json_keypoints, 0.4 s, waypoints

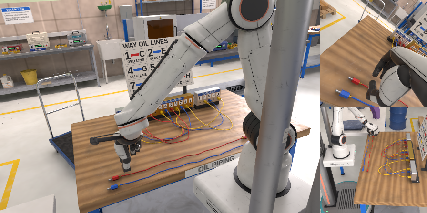R 385 358 43, 1 3 -100, 98 -17 1, 3, tips 25 49 155, 25 85 157, 9 62 105, -14 57 94, -30 56 85. Base. Camera -306 532 590, 82 -41 -41, -47 -88 -6
{"arm": {"points": [383.3, 353.9, 163.0, 373.8, 359.7, 43.0, 396.0, 355.8, 43.2], "thumb": [24.5, 49.4, 155.0], "index": [25.4, 84.6, 156.7], "middle": [8.8, 61.8, 104.9], "ring": [-13.8, 57.0, 93.8], "little": [-30.4, 55.6, 84.9]}, "base": [0.0, 0.0, 0.000]}

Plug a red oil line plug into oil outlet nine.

{"arm": {"points": [374.3, 366.2, 146.9, 363.6, 372.9, 27.0, 386.1, 370.3, 27.0], "thumb": [24.9, 49.2, 154.9], "index": [25.4, 84.5, 156.5], "middle": [8.6, 61.7, 104.8], "ring": [-13.8, 57.0, 93.9], "little": [-30.2, 55.9, 84.5]}}
